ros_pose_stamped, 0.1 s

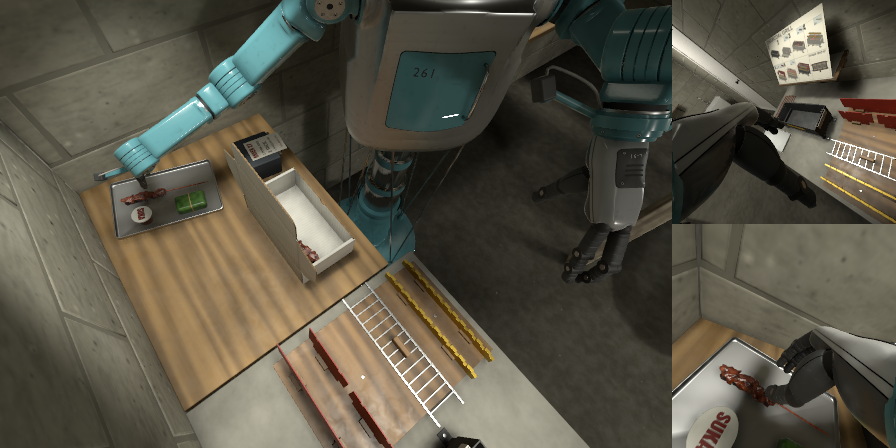R 93 -744 87, 5 -19 -98, -97 -25 0, 32, tips 15 23 124, 21 70 125, 5 71 125. L 536 25 518, 0 0 -100, -100 0 0, 96, tips 15 12 123, 21 -106 124, 4 -106 125. Base. Camera 716 -309 899, -48 10 -87, 9 99 6
right_pose: {position: {x: 0.0934, y: -0.7442, z: 0.0873}, orientation: {x: 0.786, y: -0.610, z: 0.080, w: 0.061}}
right_gripper: {position: 0.0320}
right_thumb: {thumb_x: 0.0155, thumb_y: 0.0232, thumb_z: 0.1245}
right_index: {index_x: 0.0214, index_y: 0.0699, index_z: 0.1250}
right_middle: {middle_x: 0.0046, middle_y: 0.0706, middle_z: 0.1254}
left_pose: {position: {x: 0.5358, y: 0.0250, z: 0.5175}, orientation: {x: 0.707, y: -0.707, z: 0.000, w: 0.002}}
left_gripper: {position: 0.0960}
left_thumb: {thumb_x: 0.0152, thumb_y: 0.0120, thumb_z: 0.1231}
left_index: {index_x: 0.0212, index_y: -0.1057, index_z: 0.1242}
left_middle: {middle_x: 0.0041, middle_y: -0.1062, middle_z: 0.1253}
base: {forward: 0.0000, left: 0.0000, turn_left: 0.000}

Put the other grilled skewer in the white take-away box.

right_pose: {position: {x: 0.0999, y: -0.7529, z: 0.0760}, orientation: {x: 0.785, y: -0.611, z: 0.081, w: 0.063}}
right_gripper: {position: 0.0323}
right_thumb: {thumb_x: 0.0156, thumb_y: 0.0230, thumb_z: 0.1245}
right_index: {index_x: 0.0214, index_y: 0.0701, index_z: 0.1250}
right_middle: {middle_x: 0.0047, middle_y: 0.0698, middle_z: 0.1254}
left_pose: {position: {x: 0.5353, y: 0.0254, z: 0.5177}, orientation: {x: 0.707, y: -0.707, z: 0.000, w: 0.002}}
base: {forward: -0.0001, left: 0.0003, turn_left: 0.000}
